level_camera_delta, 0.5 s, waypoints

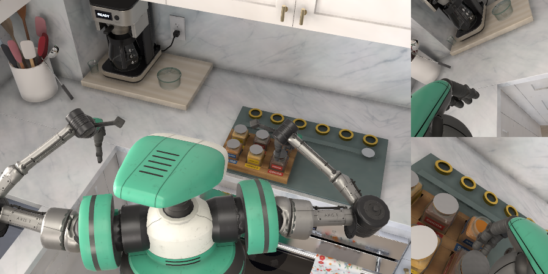R 237 1156 1095, -7 100 1, 41 2 91, 43, tips 15 17 124, 24 75 125, 7 76 125, -10 40 64, -21 39 58. L -349 1036 1018, 0 100 0, 11 0 -99, 96, tips 15 12 123, 21 -106 124, 4 -106 125, -13 -107 122, -28 -104 102. Base. Camera 1258, -1 70 71, 100 2 0

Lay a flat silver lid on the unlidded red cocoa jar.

R500511500500500500502t500498500i500501500m500501500r500500501l500500501 L500501500 B500500500
